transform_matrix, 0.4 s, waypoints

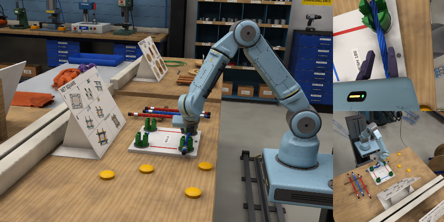R 488 -26 54, -1 -61 -79, -100 1 1, 32. Camera 388 1427 616, 14 -94 -31, -99 -16 4
matrix: -0.008 -1.000 -0.013 0.488 -0.790 0.014 -0.613 -0.026 0.613 0.005 -0.790 0.054; gripper: 0.032

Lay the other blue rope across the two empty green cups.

matrix: 0.160 -0.982 0.097 0.491 -0.778 -0.186 -0.600 -0.063 0.607 0.021 -0.794 0.101
